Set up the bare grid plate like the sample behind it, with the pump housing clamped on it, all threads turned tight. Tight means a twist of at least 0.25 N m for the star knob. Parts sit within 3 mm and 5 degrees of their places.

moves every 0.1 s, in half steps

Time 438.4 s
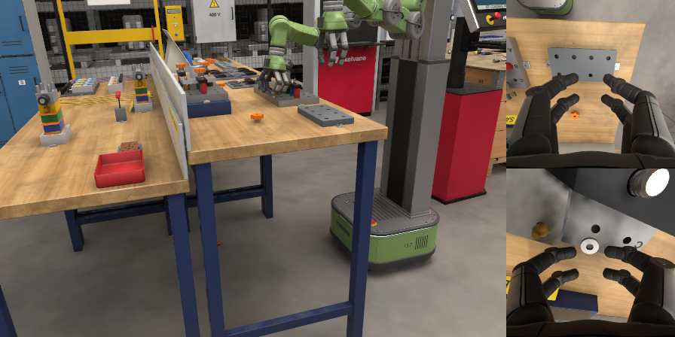C522 R515582639484598487562500422036t518474631i518526630m482526630r482474630e579528703 L562544573500600500528500404036t518526647i518474647m482474647r482526647e616509621

R502516504
R502510504
hold
hold
Rt500502500i500497500m500498500r500502500
Rt500505500i500495500m500495500r500505500
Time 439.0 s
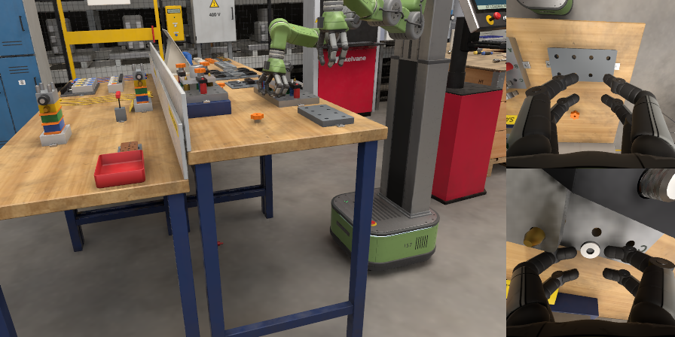C522 R515584639484598487562500422034t518475631i518525630m482525630r482475630e579528703 L562544573500600500528500404036t518526647i518474647m482474647r482526647e616509621

hold
Ri500495500m500495500r500505500
Rt500502500i500495500m500495500r500505500
Rt500502500i500495500m500495500r500505500
Rt500503500i500495500m500495500r500505500
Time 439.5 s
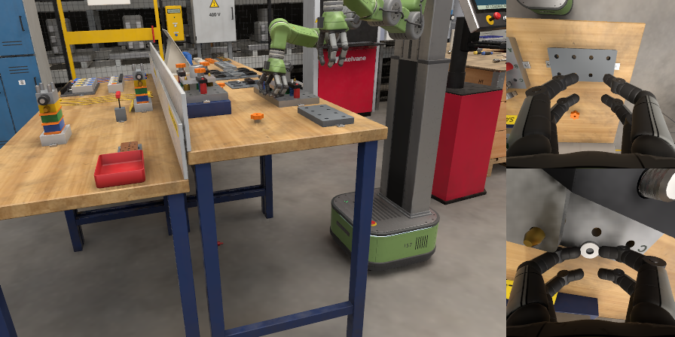C522 R515584639484598487562500422023t518480631i518518631m482517630r482483630e579528703 L562544573500600500528500404036t518526647i518474647m482474647r482526647e616509621

Rt500499500i500501500m500495500r500505500
Rm500495500r500505500
Ri500500499m500495500r500505500
Rm500495500r500505500
Rm500495500r500505500
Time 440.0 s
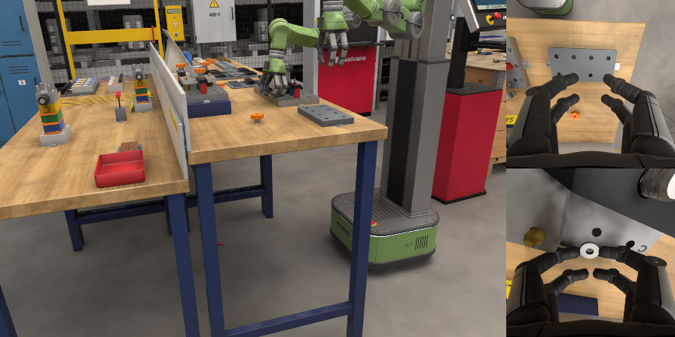C522 R515584639484598487562500422024t518479631i518519630m482510630r482490630e579528703 L562544573500600500528500404036t518526647i518474647m482474647r482526647e616509621

Rm500495500r500505500
Rm500495500r500505500
Rt500504499i500498499m500499499r500501499
Rt500507498i500495498m500496497r500504497
Rt500504500i500499501m500497500r500503500
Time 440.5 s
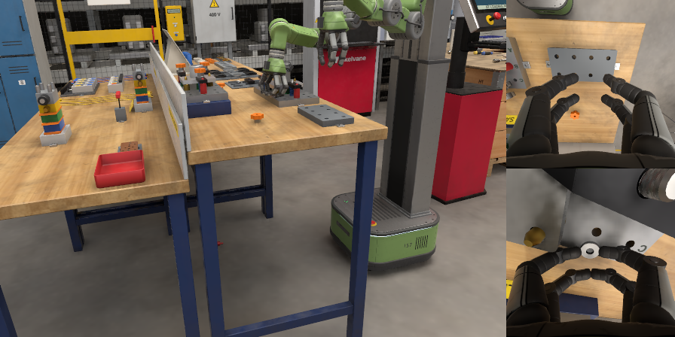C522 R515584639484598487562500422022t518481631i518519631m482506630r482493630e579528703 L562544573500600500528500404036t518526647i518474647m482474647r482526647e616509621

Rt500504499i500497499m500497499r500503499
Rt500505498i500493497m500494497r500506497
Rt500506497i500490495m500491495r500509495
Rm500492495r500508495
Rt500507497i500488495m500491495r500509495
hold
Ri500489495
hold
R502498504
R502488504
R502476504
R501472502
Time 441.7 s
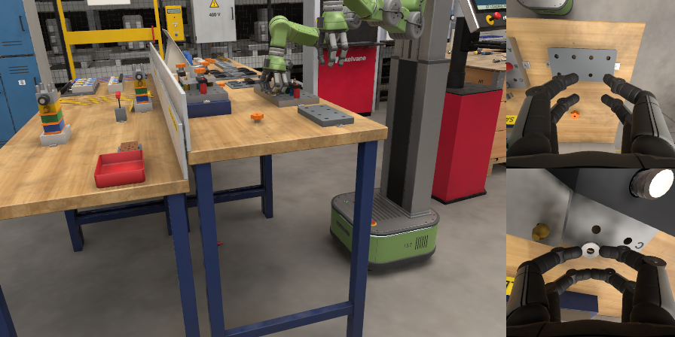C522 R515581640484598487562500422021t518482631i518519631m482506630r482494630e579528703 L562544573500600500528500404036t518526647i518474647m482474647r482526647e616509621

R501476502
R501482502
R502488504
R502492504
R502494504
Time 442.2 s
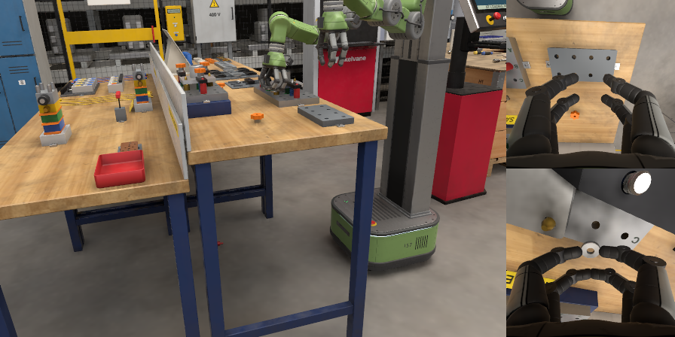C522 R515578640484598487562500422021t518482631i518519631m482506630r482494630e579527703 L562544573500600500528500404036t518526647i518474647m482474647r482526647e616509621

hold
hold
hold
R504478503500498500500
R505458502500496500500
R508452503500490500500
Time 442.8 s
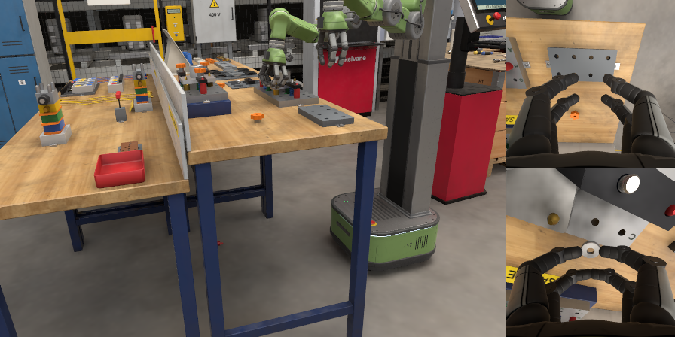C522 R515574639484598486563500423021t518482631i518519631m482506630r482494630e579525703 L562544573500600500528500404036t518526647i518474647m482474647r482526647e616508621

R513460504502482499500
R516474505502476499500
R521484505502470499500
R522490507502468499500
R523490506502468499500
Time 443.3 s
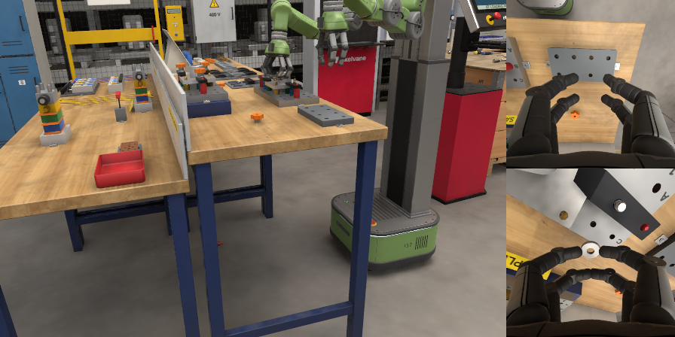C522 R520567640488598484580500439021t518482631i518519631m482506630r482494630e580524704 L562544573500600500528500404036t518526647i518474647m482474647r482526647e616508621

R523492506502468499500
R523490506502466499500
R524490508500466500500
R522490509500468500500
R522492509500468500500
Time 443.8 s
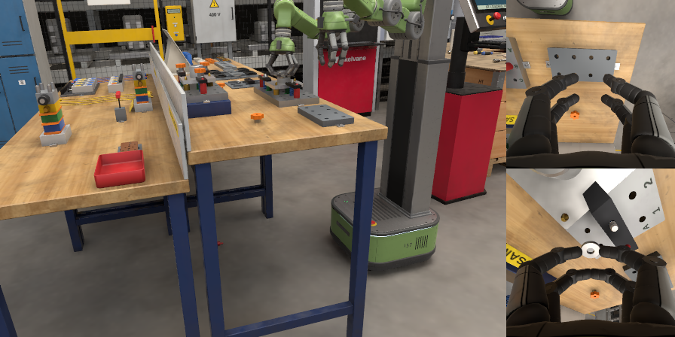C522 R526565641493598482594501466021t518482631i518519631m482506630r482494630e582525706 L562544573500600500528500404036t518526647i518474647m482474647r482526647e616509621

R523490506500468500500
R523490506500468500500
R524490508497468499500
R523490511497466499500
R523490511498466501500
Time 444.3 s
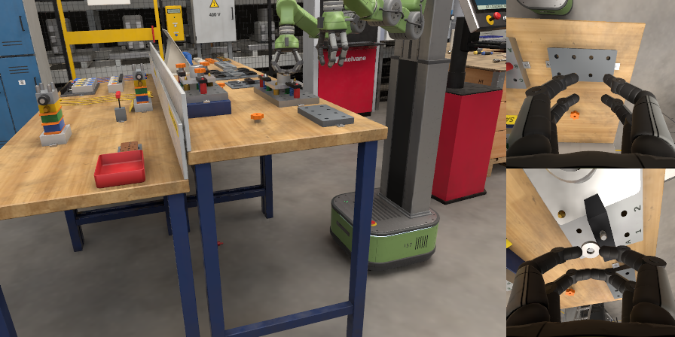C522 R532563642499598480600501496021t518482631i518519631m482506630r482494630e584526708 L562544573500600500528500404036t518526647i518474647m482474647r482526647e616509621

R522490509498468501500
R522492509498468501500
R522494509498470501500
R521502510498474501500
R513510507497484499500
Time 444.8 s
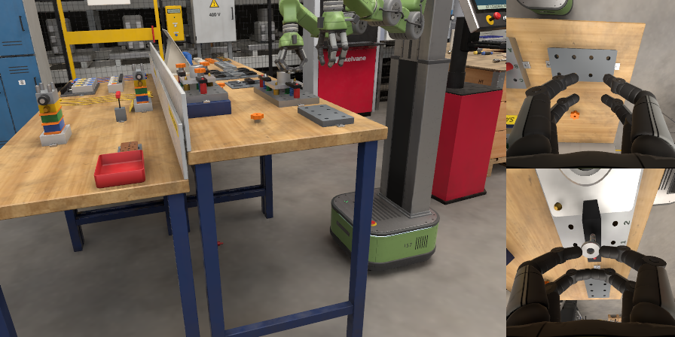C522 R537562644503598478597502524021t518482631i518519631m482506630r482494630e586526710 L562544573500600500528500404036t518526647i518474647m482474647r482526647e616509621

R505516504497494499500
R502516504500498500500
R502510504
R504504503
R504502503
